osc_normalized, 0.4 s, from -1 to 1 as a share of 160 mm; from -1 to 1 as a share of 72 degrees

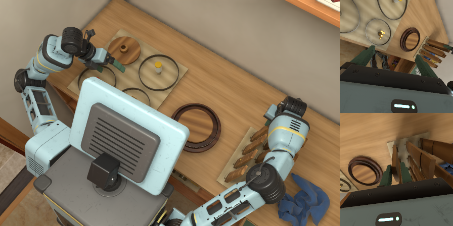R 612 -334 1085, 0 7 -100, -1 -100 -7, 23. L 393 310 1217, 25 -42 -87, 26 -84 48, 110. Base. Camera 22 -234 2292, 30 21 -93, 57 -82 0

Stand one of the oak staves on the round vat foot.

[0.002, -0.002, 0.020, 0.000, 0.000, 0.000, 1.00, 0.000, 0.000, 0.000, 0.000, 0.000, 0.000, -1.00, 0.000, 0.000, 0.000]
